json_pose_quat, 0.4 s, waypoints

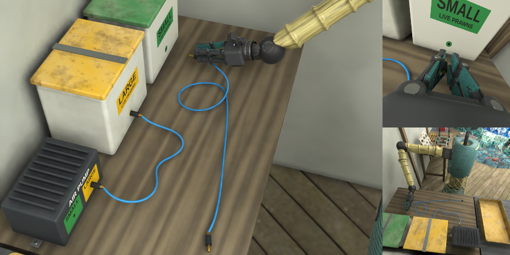R 827 -458 868, 95 12 -29, 13 -99 0, 14. Base. Camera 302 726 1933, 29 -61 -74, -90 -43 0
{"arm": {"position": [0.827, -0.458, 0.868], "rotation": [0.040, -0.802, -0.050, -0.593], "gripper": 0.014}, "base": [0.000, 0.000, 0.000]}

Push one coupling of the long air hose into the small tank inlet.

{"arm": {"position": [0.827, -0.456, 0.869], "rotation": [0.040, -0.802, -0.051, -0.593], "gripper": 0.000}}
